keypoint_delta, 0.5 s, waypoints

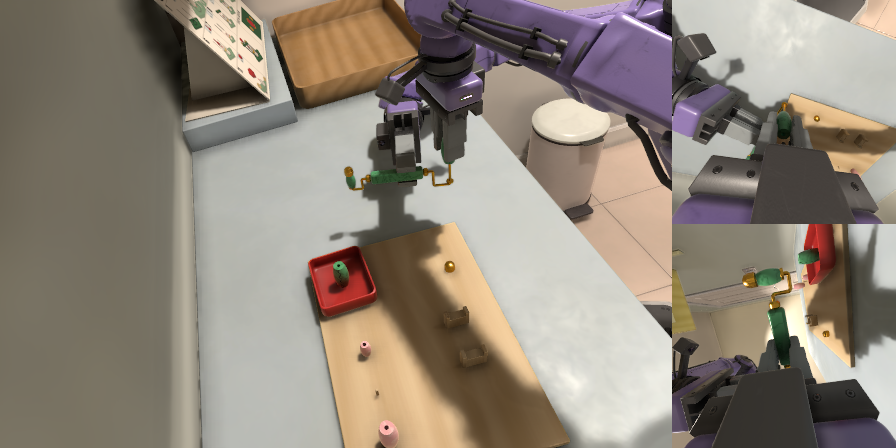R 22 495 575, -7 2 -100, 1 100 2, 19. L 85 449 567, 1 100 1, 33 1 -94, 21. Base. Camera 604, -13 71 69, 98 18 0

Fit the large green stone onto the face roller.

R500500500500518500500481500 L501514500497500507502500492 B500500500
